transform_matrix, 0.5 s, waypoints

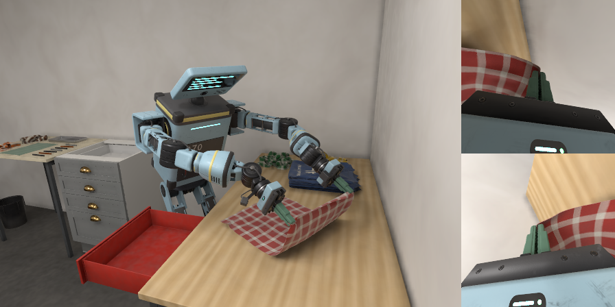R 812 -122 977, 87 0 -50, -50 0 -87, 3. L 810 211 974, 86 1 -50, 50 0 86, 3. Base. Camera 1352 -737 1448, -77 57 -29, 60 80 -5
right matrix: -0.002 -0.502 0.865 0.812 -1.000 0.002 -0.002 -0.122 0.000 -0.865 -0.502 0.977; gripper: 0.003
left matrix: -0.006 0.504 0.864 0.810 1.000 0.000 0.007 0.211 0.004 0.864 -0.504 0.974; gripper: 0.003
base: 0.000 0.000 0.000

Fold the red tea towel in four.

right matrix: 0.008 -0.607 0.795 0.756 -1.000 -0.013 0.000 -0.124 0.010 -0.795 -0.607 1.014; gripper: 0.000
left matrix: -0.012 0.605 0.796 0.755 1.000 0.000 0.014 0.211 0.009 0.797 -0.605 1.013; gripper: 0.000
